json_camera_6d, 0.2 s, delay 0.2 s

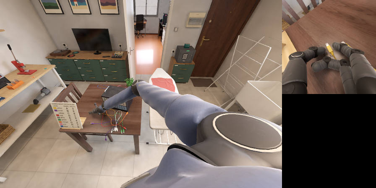R -555 203 1186, -61 19 77, 72 -27 64, 0, tips 0 -22 169, 15 19 178, -15 -25 119. Base. Camera 1732, 0 -72 -69
{"arm": {"position": [-0.555, 0.203, 1.186], "rotation": [-0.333, -0.942, -0.032, 0.716, -0.275, 0.642], "gripper": 0.000, "thumb": [0.000, -0.022, 0.169], "index": [0.015, 0.019, 0.178], "middle": [-0.015, -0.025, 0.119]}, "base": [0.000, 0.000, 0.000]}

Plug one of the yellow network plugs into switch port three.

{"arm": {"position": [-0.554, 0.208, 1.189], "rotation": [-0.333, -0.942, -0.032, 0.715, -0.275, 0.642], "gripper": 0.000, "thumb": [0.000, -0.021, 0.168], "index": [0.015, 0.023, 0.179], "middle": [-0.015, -0.025, 0.119]}, "base": [0.000, 0.000, 0.000]}
